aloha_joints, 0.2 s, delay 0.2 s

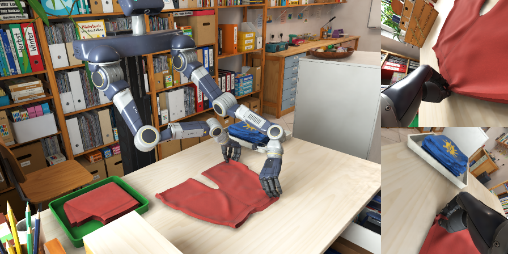R joints -15 41 -64 62 50 -49 -24, 363 219 16, 0 0 -100, 7 100 0, 1, tips 15 33 125, 21 49 125, 4 50 126, -13 52 122, -28 50 110. L joints 7 54 -24 22 63 -59 -109, 668 114 19, 34 1 -94, -5 100 -1, 0, tips 15 -37 126, 21 -55 126, 4 -50 126, -13 -50 122, -28 -50 109. Torso joints 592. Base. Camera 1174 -756 717, -69 62 -38, 68 73 -5
[0.114, 0.948, -0.419, 0.375, 1.093, -1.026, -1.905, 0.00, 0.015, -0.037, 0.126, 0.021, -0.055, 0.126, 0.004, -0.050, 0.126, -0.013, -0.050, 0.122, -0.028, -0.050, 0.109, -0.259, 0.711, -1.125, 1.086, 0.878, -0.857, -0.417, 0.01, 0.015, 0.033, 0.125, 0.021, 0.049, 0.125, 0.004, 0.050, 0.126, -0.013, 0.052, 0.122, -0.028, 0.050, 0.110, 0.592, 0.000, 0.000, 0.000]

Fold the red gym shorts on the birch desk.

[0.106, 0.953, -0.417, 0.354, 1.095, -1.019, -1.914, 0.00, 0.019, -0.071, 0.110, 0.019, -0.036, 0.118, 0.005, -0.040, 0.121, -0.013, -0.047, 0.122, -0.028, -0.049, 0.109, -0.250, 0.703, -1.127, 1.088, 0.879, -0.856, -0.426, 0.00, 0.019, 0.068, 0.108, 0.019, 0.031, 0.117, 0.005, 0.042, 0.121, -0.013, 0.047, 0.121, -0.028, 0.050, 0.110, 0.591, 0.000, 0.000, 0.000]
